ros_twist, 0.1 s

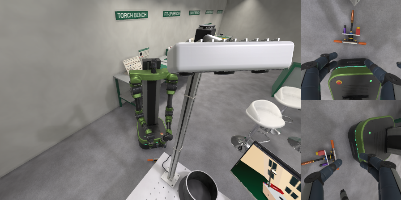R 443 -112 459, -48 5 -88, -87 13 48, 42, tips 0 -30 145, 12 29 147, -12 29 147. L 491 19 453, -8 -1 -100, -14 -99 2, 65, tips 0 42 146, 12 -40 147, -12 -40 147. Base. Camera 1374 -301 1866, -79 16 -59, 19 98 1

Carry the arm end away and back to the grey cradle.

right_twist: {linear: {x: 0.004, y: -0.001, z: -0.091}, angular: {x: 0.00, y: 0.00, z: 0.00}}
right_gripper: {position: 0.042}
right_thumb: {thumb_x: 0.000, thumb_y: 0.000, thumb_z: 0.000}
right_index: {index_x: 0.000, index_y: 0.000, index_z: 0.000}
right_middle: {middle_x: 0.000, middle_y: 0.000, middle_z: 0.000}
left_twist: {linear: {x: -0.003, y: -0.003, z: -0.088}, angular: {x: 0.00, y: 0.00, z: 0.00}}
left_gripper: {position: 0.065}
left_thumb: {thumb_x: 0.000, thumb_y: 0.000, thumb_z: 0.000}
left_index: {index_x: 0.000, index_y: 0.000, index_z: 0.000}
left_middle: {middle_x: 0.000, middle_y: 0.000, middle_z: 0.000}
cmd_vel: {linear: {x: 0.000, y: 0.000}, angular: {z: 0.00}}
